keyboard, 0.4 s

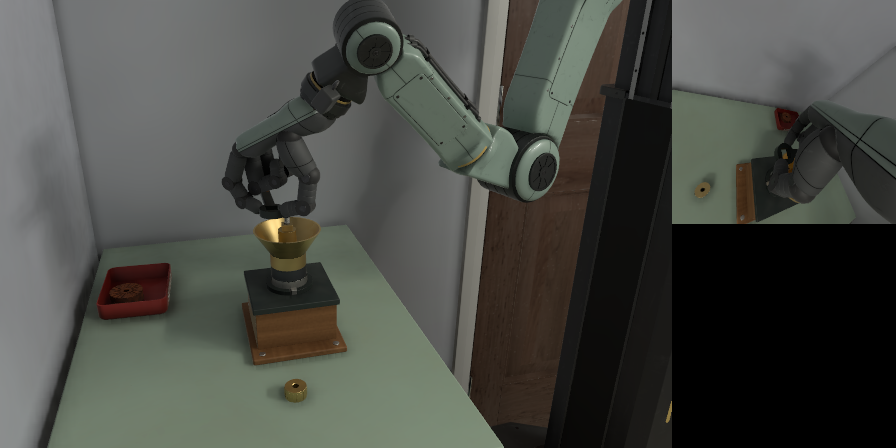R -85 283 713, 0 100 -1, -93 1 38, 15, tips 23 32 129, 23 79 131, 8 54 75, -14 52 68. Camera 504, 0 38 92, 100 0 0

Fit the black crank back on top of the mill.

> d10 f11 w54 e3 x15
